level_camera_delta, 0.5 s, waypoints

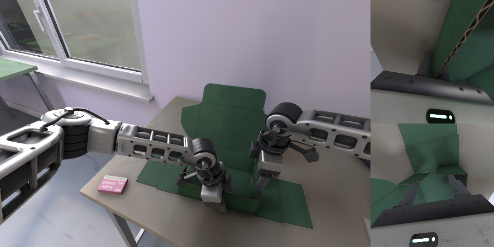R 220 435 317, 2 100 6, -26 6 -96, 79. L 113 508 262, 34 93 -10, 26 1 97, 20. Base. Camera 527, 0 62 79, 100 0 0

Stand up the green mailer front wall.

R502520498493499503501 L472423512504505510500 B500500500
